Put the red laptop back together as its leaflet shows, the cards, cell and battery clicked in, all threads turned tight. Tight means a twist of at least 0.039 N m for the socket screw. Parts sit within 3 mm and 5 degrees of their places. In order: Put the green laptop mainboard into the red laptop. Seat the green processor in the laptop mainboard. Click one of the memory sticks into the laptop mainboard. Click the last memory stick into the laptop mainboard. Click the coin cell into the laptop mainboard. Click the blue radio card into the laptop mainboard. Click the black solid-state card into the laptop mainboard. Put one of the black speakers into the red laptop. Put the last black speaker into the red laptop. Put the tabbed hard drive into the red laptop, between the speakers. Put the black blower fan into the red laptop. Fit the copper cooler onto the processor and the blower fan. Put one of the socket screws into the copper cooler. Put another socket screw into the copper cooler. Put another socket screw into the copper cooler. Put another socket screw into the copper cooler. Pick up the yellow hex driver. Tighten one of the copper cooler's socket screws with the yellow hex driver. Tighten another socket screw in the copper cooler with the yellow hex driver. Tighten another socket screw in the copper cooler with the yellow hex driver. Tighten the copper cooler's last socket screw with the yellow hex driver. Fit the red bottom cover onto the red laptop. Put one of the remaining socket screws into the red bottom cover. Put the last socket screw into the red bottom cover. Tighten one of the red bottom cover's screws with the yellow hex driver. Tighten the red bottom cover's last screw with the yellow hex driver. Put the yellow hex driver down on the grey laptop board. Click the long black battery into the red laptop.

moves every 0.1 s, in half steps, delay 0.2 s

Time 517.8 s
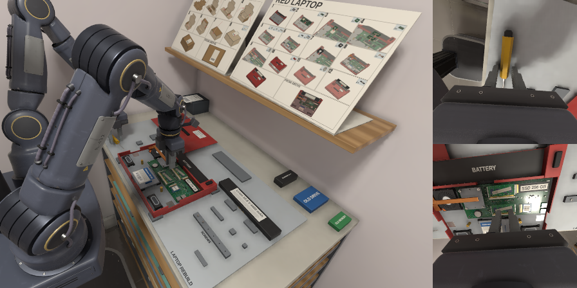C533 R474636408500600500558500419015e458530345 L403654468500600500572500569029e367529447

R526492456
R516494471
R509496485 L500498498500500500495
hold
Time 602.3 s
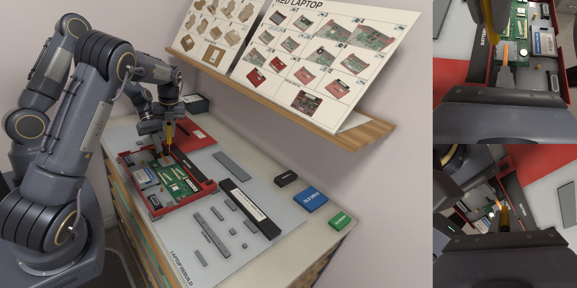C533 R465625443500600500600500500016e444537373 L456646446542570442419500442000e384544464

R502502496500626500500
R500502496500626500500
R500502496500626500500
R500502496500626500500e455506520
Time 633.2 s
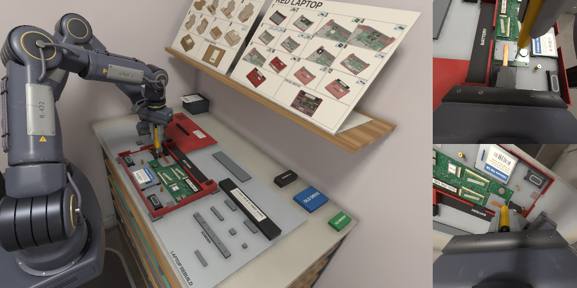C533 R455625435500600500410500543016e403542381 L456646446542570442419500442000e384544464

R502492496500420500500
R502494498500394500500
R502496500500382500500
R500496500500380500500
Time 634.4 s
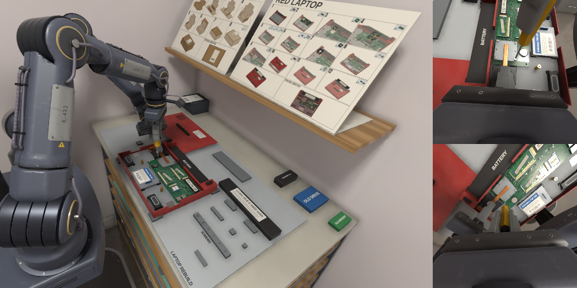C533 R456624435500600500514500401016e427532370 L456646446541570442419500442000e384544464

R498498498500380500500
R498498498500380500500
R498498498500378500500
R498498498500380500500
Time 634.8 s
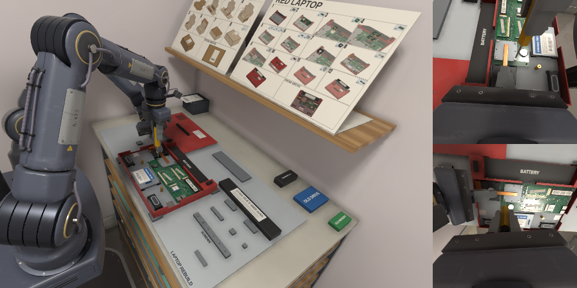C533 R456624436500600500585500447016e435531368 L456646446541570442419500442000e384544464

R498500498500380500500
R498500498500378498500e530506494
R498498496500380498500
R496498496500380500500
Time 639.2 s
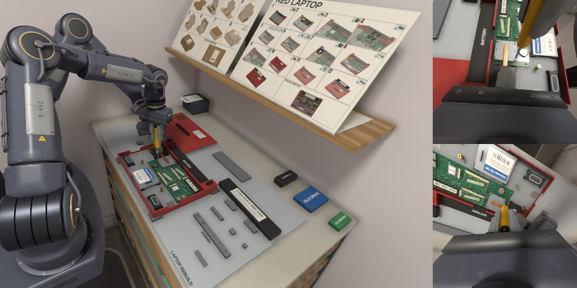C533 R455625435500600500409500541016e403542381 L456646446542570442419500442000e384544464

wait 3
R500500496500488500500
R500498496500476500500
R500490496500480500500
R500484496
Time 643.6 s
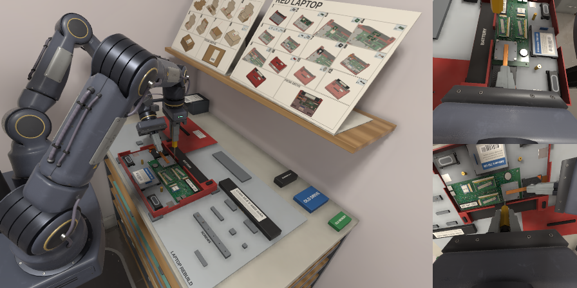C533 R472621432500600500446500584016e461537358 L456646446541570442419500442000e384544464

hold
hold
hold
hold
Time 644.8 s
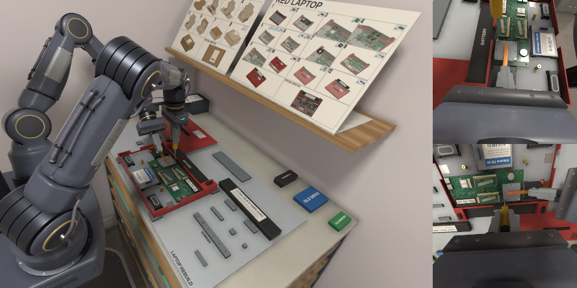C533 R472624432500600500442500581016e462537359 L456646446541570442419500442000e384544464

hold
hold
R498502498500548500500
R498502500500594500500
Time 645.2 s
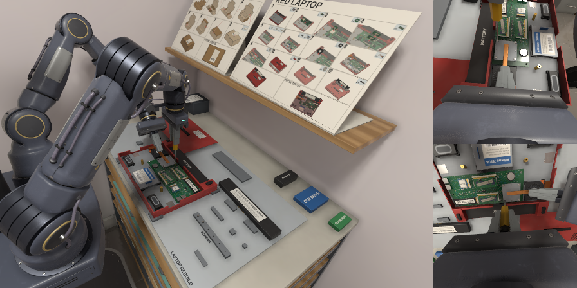C533 R472624432500600500442500581016e462538359 L456646446541570442419500442000e384544464

R498502500500618500500e463490517
R500502500500618500500
R500502500500620500500
R500502500500622500500
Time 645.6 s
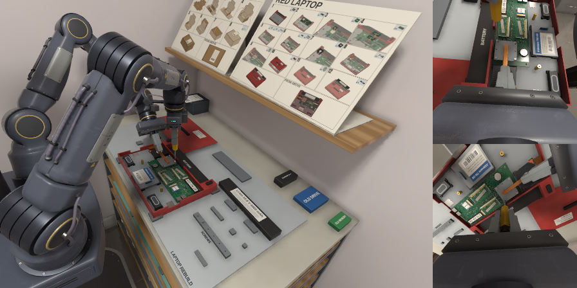C533 R472624432500600500511500599016e456536361 L456646446542570442419500442000e384544464

R500502500500620500500
R500502500500620500500
R502502498500618500500
R502502498500620500500e463496519
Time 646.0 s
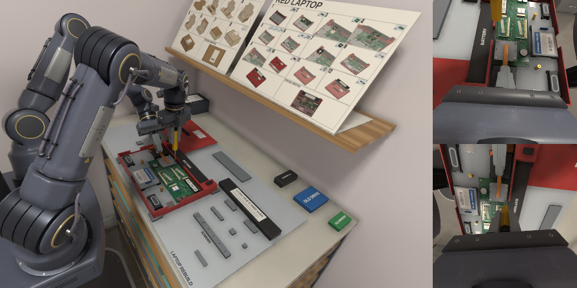C533 R472624433500600500582500557016e450534364 L456646446542570442419500442000e384544464

R502502498500622500500
R500502498500618500500
R500502498500618500500
R500502496500620500500
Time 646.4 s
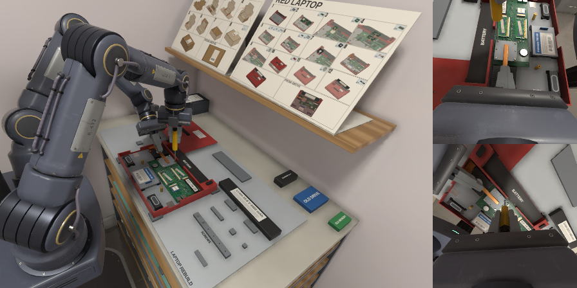C533 R473624433500600500597500476016e443533367 L456646446542570442419500442000e384544464

R500502496500620500500
R500502496500618500500e460504523
R500502496500620500500
R500502496500618500500
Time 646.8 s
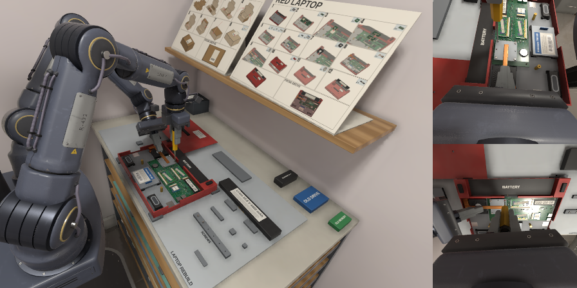C533 R473624433500600500546500411016e436534371 L456646446541570442419500442000e384544464

R500502496500622500500
R500502496500622500500
R498502496500620500500
R498502496500618500500e456518530
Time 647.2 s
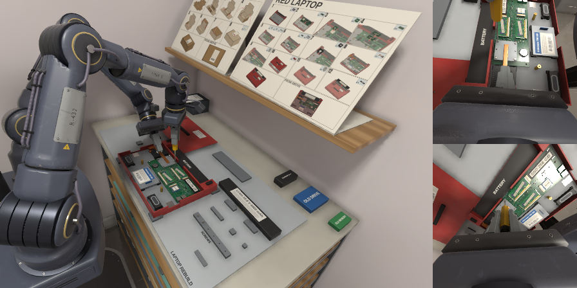C533 R473624432500600500464500407016e428535375 L456646446542570442419500442000e384544464

R498502496500618500500
R498502496498620500500
R498502496498620500500
R498502496498620500500
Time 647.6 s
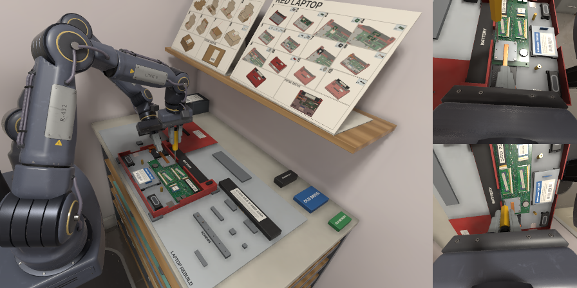C533 R473624432500600501406500465016e420538380 L456646446542570442419500442000e384544464

R496502496498620498500
R496502498498612498500
R498500498500572500500
R500498496500526500500
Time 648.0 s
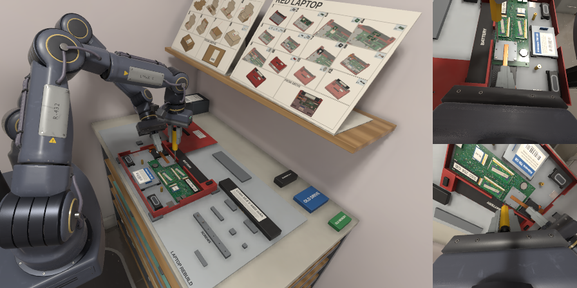C533 R472624432500600500411500545016e413543385 L456646446542570442419500442000e384544464

R500496496500484500500
R500492496498452498500e507492493
R500492498498418500500e519486486
R500494498500392500500e530478479
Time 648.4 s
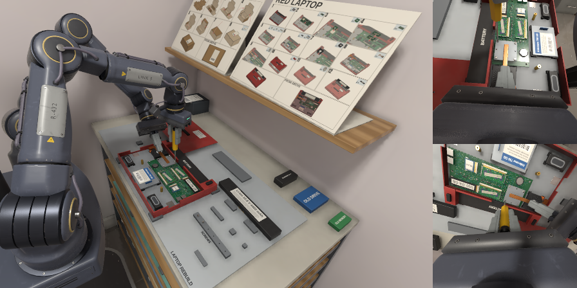C533 R472624432500600500409500542016e413543385 L456646446541570442419500442000e384544464

R502496498500376500500
R502498498500374500500
R502498500500376500500
R502498498500378500500
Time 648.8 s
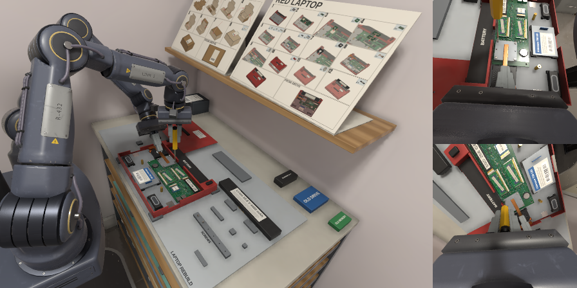C533 R472623432500600500404500471016e418539381 L456646446541570442419500442000e384544464

R500498498500378500500
R500498498500376500500e536490479
R500498500500376500500
R500498500500374500500
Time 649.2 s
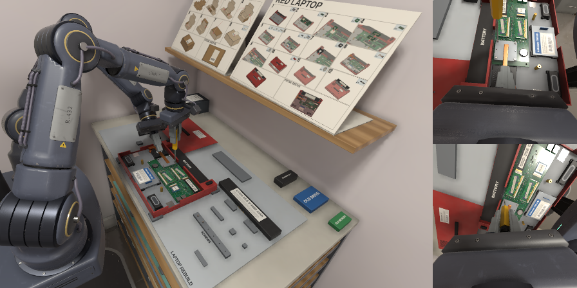C533 R473623432500600500472500404016e428534374 L456646446541570442419500442000e384544464

R500498500500376500500
R498500500500378500500
R498500500500376500500
R498498498500376500500e533500485
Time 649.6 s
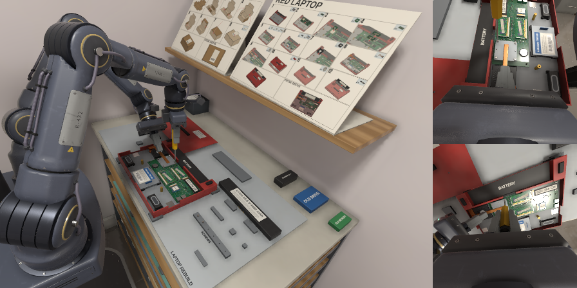C533 R473623433500600500557500418016e437533370 L456646446541570442419500442000e384544464

R498498498500378500500
R496498498500378500500
R498498498500376498500
R498498498500376498500
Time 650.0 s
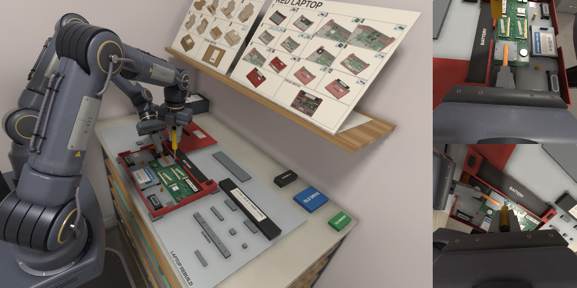C533 R472623433500600500600500493016e444533366 L456646446541570442419500442000e384544464

R498500496500374500500
R498500496500376500500
R498498496500376500500e527506490
R498498496500376498500
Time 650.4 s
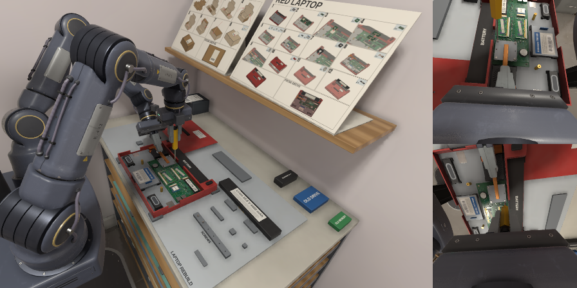C533 R472623433500600500567500574016e452534363 L456646446541570442419500442000e384544464

R500498496500376498500
R500500496500374500500
R500500496500374500500
R500500496500376500500
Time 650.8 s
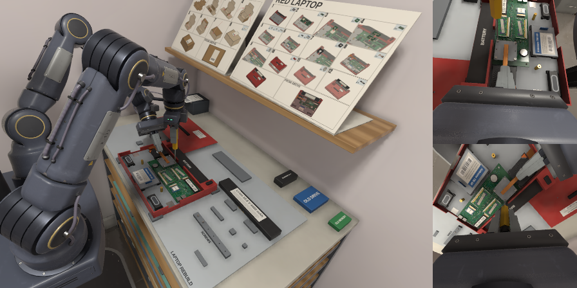C533 R472623432500600500485500599016e457536360 L456646446541570442419500442000e384544464

R500500496500376500500
R502500498500384500500
R502504498500424500500
R500508498500470500500
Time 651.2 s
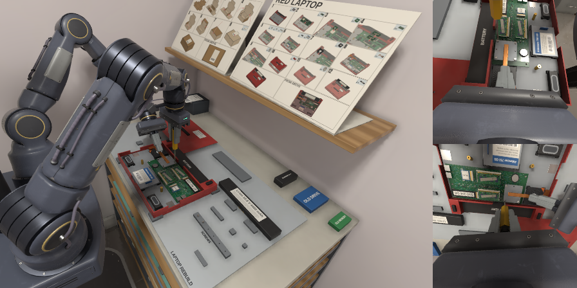C533 R472624432500600500415500552016e464539358 L456646446541570442419500442000e384544464

hold
hold
hold
R498502498500548500500
R498502498500596500500e471488512
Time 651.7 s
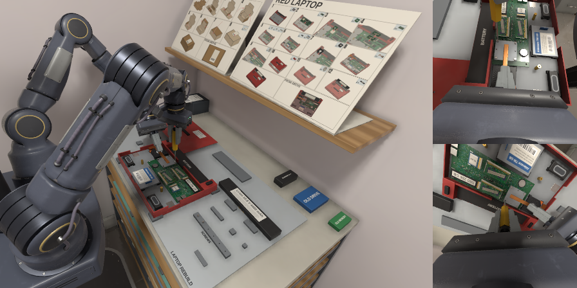C533 R472625432500600500408500540016e465540358 L456646446541570442419500442000e384544464

R498502500500620500500
R498502500500622500500
R498502500500622500500
R500502500500622500500
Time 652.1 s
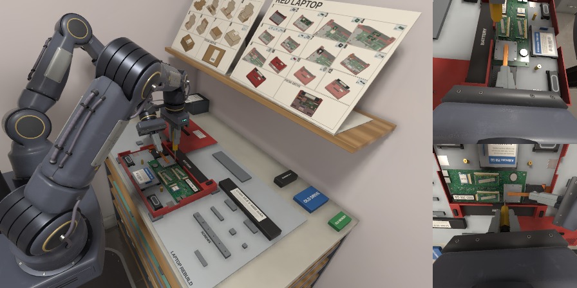C533 R472625432500600500451500587016e459537360 L456646446542570442419500442000e384544464

R500502500500622500500
R500502500500620500500
R500502500500620500500e463492517
R500502498500624500500
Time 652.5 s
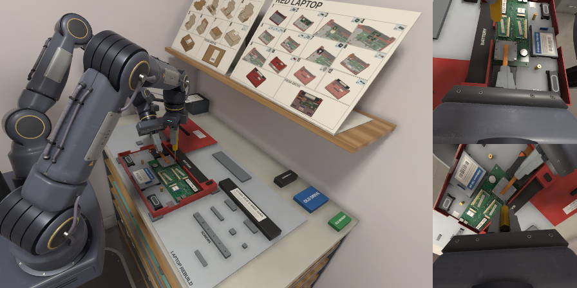C533 R472625433500600500534500594016e454535363 L456646446542570442419500442000e384544464

R500502498500624500500
R502502498500622500500
R502502498500622500500
R502502498500624500500
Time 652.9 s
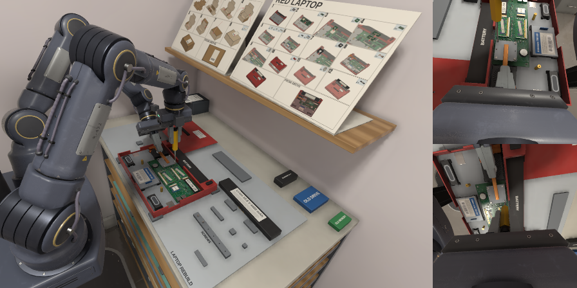C533 R472625433500600500593500536016e447534366 L456646446542570442419500442000e384544464

R502502498500620500500
R502502496500620500500e460500523
R500502496500622500500
R500502496500620500500
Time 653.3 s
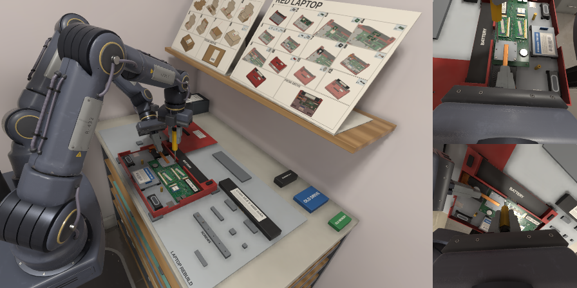C533 R473625433500600500588500452016e440533369 L456646446541570442419500442000e384544464

R500502496500624500500
R500502496500624500500
R500502496500624500500
R500502496500624500500
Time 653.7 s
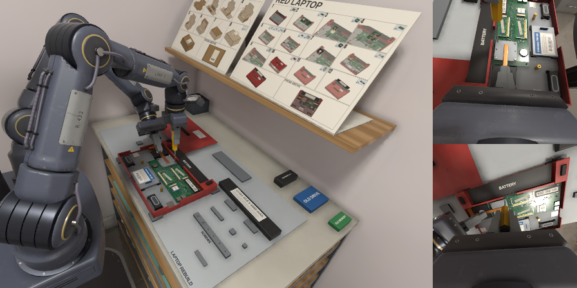C533 R473625433500600500521500402016e432534373 L456646446541570442419500442000e384544464

R498502496500622500500e456516528
R498502496500622500500
R498502496500620500500
R498502496500620500500
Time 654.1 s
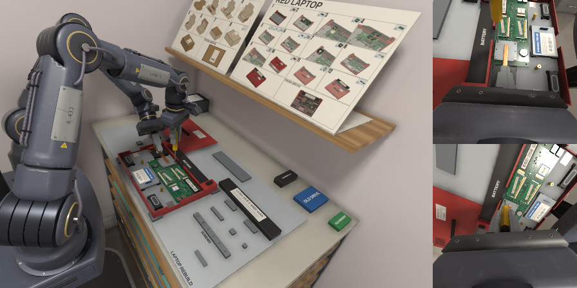C533 R473625432500600500438500421016e424537378 L456646446541570442419500442000e384544464

R498502496500620500500
R498502496498622500500
R498502498498622500500e459532534
R498502498498614498500
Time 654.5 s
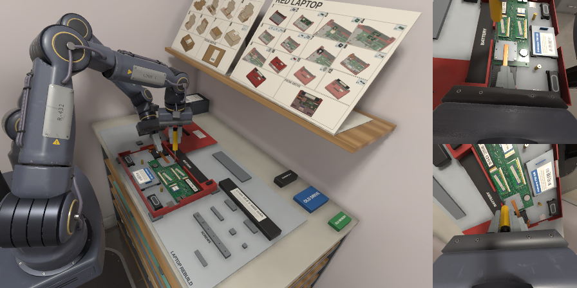C533 R472625432500600501400500495016e417541382 L456646446542570442419500442000e384544464

R498500498500576498500
R498498496500524498500
R500496496500484500500
R502492496500452500500
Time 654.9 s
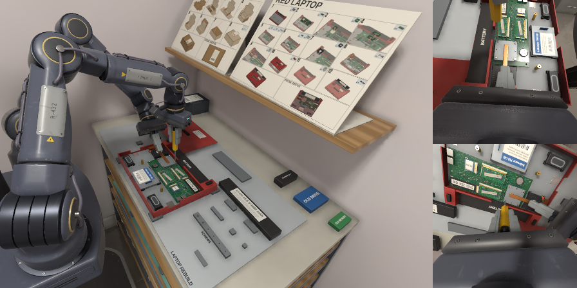C533 R472625432500600500417500555016e411544386 L456646446542570442419500442000e384544464

R502492496498418500500
R502494498500390500500
R500496500500378500500
R502496498500374500500e536480475
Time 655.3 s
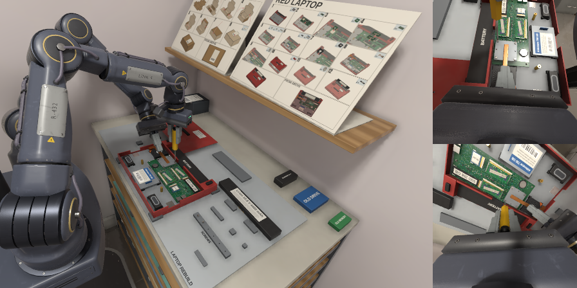C533 R472624432500600500401500517016e416541383 L456646446541570442419500442000e384544464

R502498498500378500500
R500500500500378500500
R500498500500378500500
R500498500500376500500
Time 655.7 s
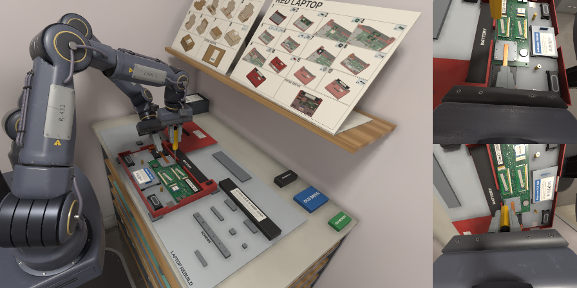C533 R473623432500600500425500433016e424536377 L456646446541570442419500442000e384544464

R500498498500374500500
R500498500500374500500e537492483
R500498500500376500500
R498500500500376500500
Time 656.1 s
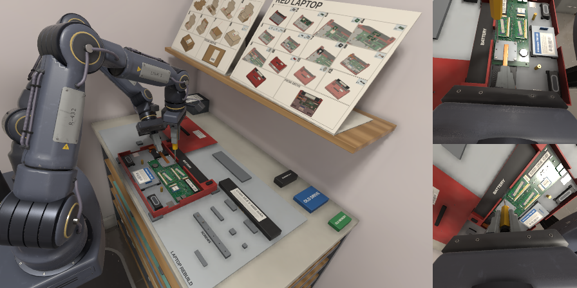C533 R473623432500600500505500400016e432534372 L456646446541570442419500442000e384544464

R498500498500378500500
R498498498500376500500
R498498498500376500500
R498498498500376498500e529502488
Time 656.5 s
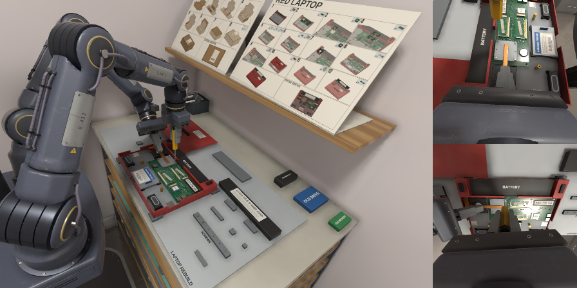C533 R473624433500600500581500442016e440533368 L456646446541570442419500442000e384544464

R498498498500376498500
R496498498500376500500
R498500496498374500500
R498500496500374500500
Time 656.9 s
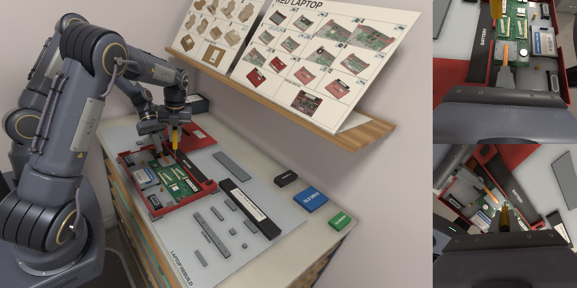C533 R472623433500600500597500526016e447533365 L456646446541570442419500442000e384544464

R498498496500374500500
R498498496500376500500
R500498496500374500500e527508490
R500500496500376500500
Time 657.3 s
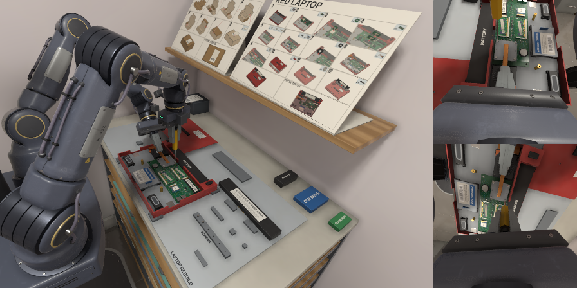C533 R472623432500600500540500592016e454535362 L456646446541570442419500442000e384544464

R500498496500376500500
R500500496500378500500
R500500498500374500500
R500502498500382500500
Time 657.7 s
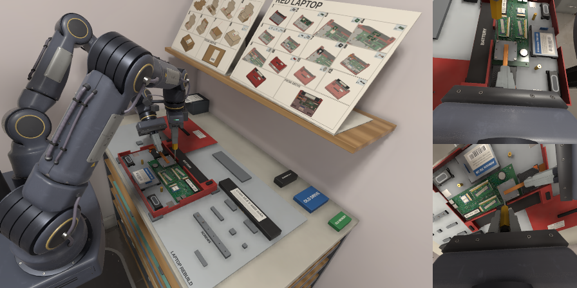C533 R472623432500600500454500589016e460537360 L456646446541570442419500442000e384544464

R502504498500424500500
R500508496
R498506498
hold
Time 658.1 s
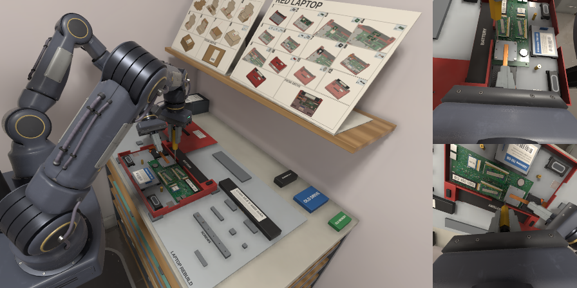C533 R472624432500600500409500541016e465539359 L456646446541570442419500442000e384544464

R500502498500500500500
hold
hold
R500502498500548500500
R498502498500596500500
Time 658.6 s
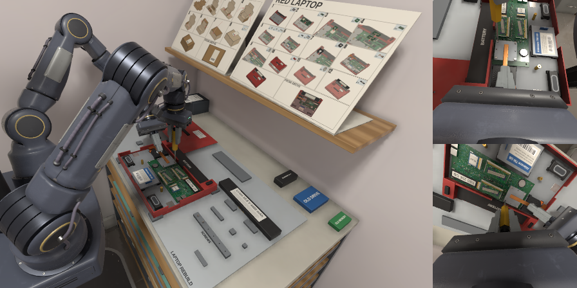C533 R472625432500600500408500540016e465539359 L456646446541570442419500442000e384544464

R498502498500620500500
R498502500500622500500e465486515
R498502500500624500500
R498502500500624500500
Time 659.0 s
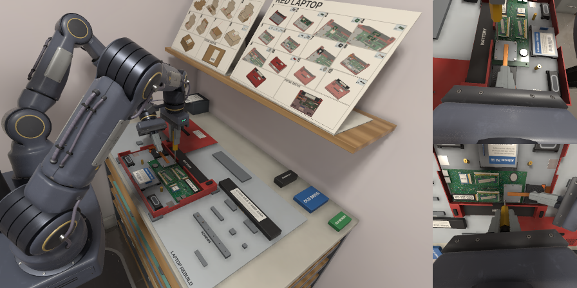C533 R472625432500600500450500587016e460537360 L456646446542570442419500442000e384544464

R500502500500622500500
R500502500500620500500
R500502498500620500500
R500502498500622500500e463494517
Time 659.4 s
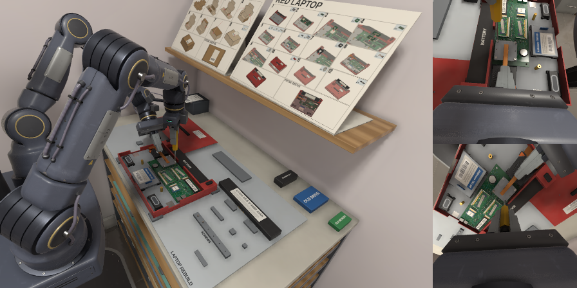C533 R472625433500600500534500594016e453535363 L456646446542570442419500442000e384544464

R502502498500626500500
R502502498500624500500
R502502498500624500500
R502502498500622500500
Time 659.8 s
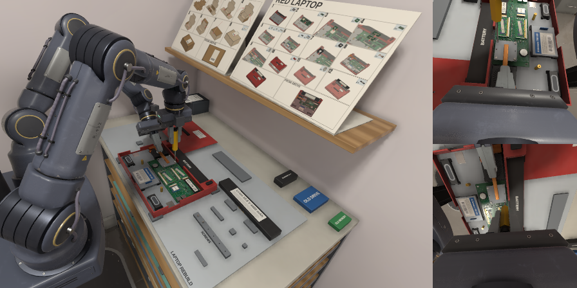C533 R472625433500600500593500536016e446534366 L456646446542570442419500442000e384544464

R502502496500624500500
R502502496500622500500e460502521
R500502496500620500500
R500502496500620500500
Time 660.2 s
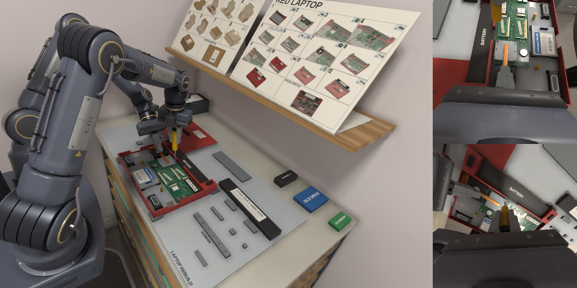C533 R473625433500600500587500451016e439533369 L456646446542570442419500442000e384544464

R500502496500624500500
R500502496500622500500
R500502496500624500500
R500502496500624500500e456514528
